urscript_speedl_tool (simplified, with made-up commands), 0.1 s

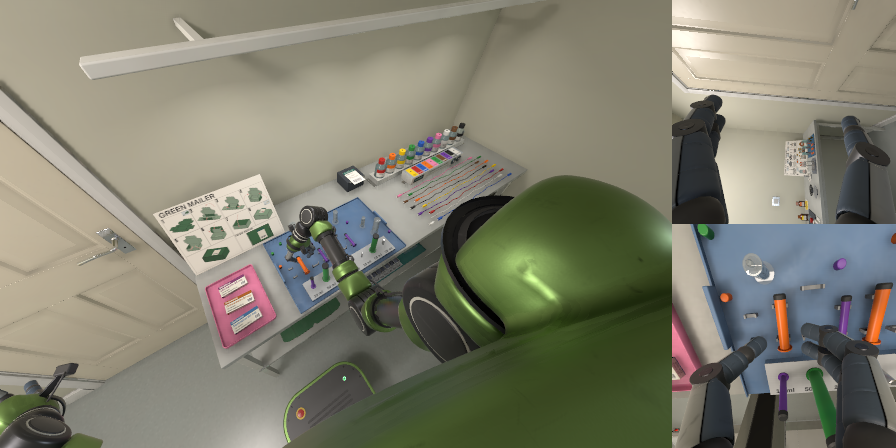R -142 803 465, -4 100 6, 84 0 55, 38, tips 0 -28 145, 12 27 147, -12 27 147. L -641 511 24, -92 0 39, 0 100 0, 126, tips 0 75 145, 12 -74 147, -12 -74 147. Base. Head -33 52. Camera 899, 0 78 62, 100 0 0

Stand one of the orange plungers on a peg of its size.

right: speedl(in_tool([0.002, -0.002, 0.046, 0.03, -0.03, 0.00]), a=5)
right: rq_move(179)
right: set_thumb([0.000, 0.000, 0.000])
right: set_index([0.000, 0.000, 0.000])
right: set_middle([0.000, 0.000, 0.000])
left: speedl(in_tool([0.000, 0.000, 0.000, 0.00, 0.00, 0.00]), a=5)
left: rq_move(0)
left: set_thumb([0.000, 0.000, 0.000])
left: set_index([0.000, 0.000, 0.000])
left: set_middle([0.000, 0.000, 0.000])
set_base([0.000, 0.000, 0.00])
set_head([0.00, 0.00])
